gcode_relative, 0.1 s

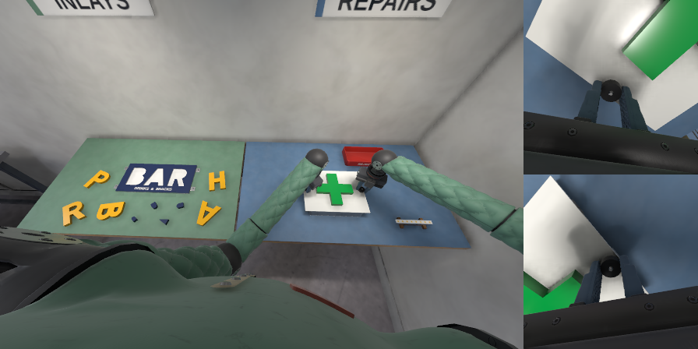R 703 -349 64, 0 0 -100, -25 -97 0, 26. L 654 -90 63, 0 0 -100, -78 -62 0, 26. Base. Camera 134 8 859, 56 13 -82, 22 -98 -1

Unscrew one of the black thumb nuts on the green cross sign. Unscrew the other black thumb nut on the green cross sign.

T1 G91 G1 X0.0 Y0.0 Z0.0 A0.0 B0.0 C0.6 S37.2
T2 G91 G1 X0.0 Y0.0 Z0.0 A0.0 B0.0 C0.7 S37.5
